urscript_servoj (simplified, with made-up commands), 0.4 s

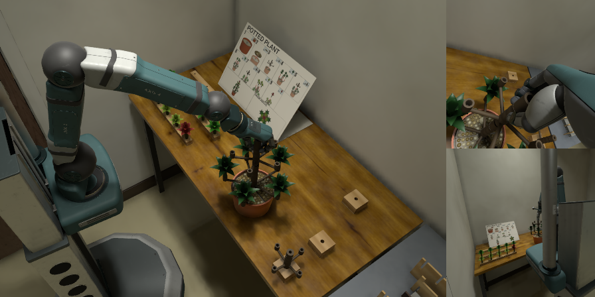R joints 22 6 116 20 12, 546 -178 1055, 8 10 -99, 85 -53 1, 13, tips 15 31 124, 23 59 125, 6 59 125. Torso joints 598. Base. Camera 104 -806 1976, 29 56 -77, 88 -47 0
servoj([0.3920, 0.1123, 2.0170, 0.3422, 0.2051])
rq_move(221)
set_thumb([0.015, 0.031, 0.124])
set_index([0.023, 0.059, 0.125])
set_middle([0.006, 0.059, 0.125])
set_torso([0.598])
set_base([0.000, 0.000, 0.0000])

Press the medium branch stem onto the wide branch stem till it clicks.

servoj([0.3901, 0.1382, 2.0358, 0.2998, 0.2047])
rq_move(254)
set_thumb([0.017, 0.051, 0.117])
set_index([0.022, 0.051, 0.122])
set_middle([0.006, 0.048, 0.119])
set_base([0.000, 0.000, 0.0003])
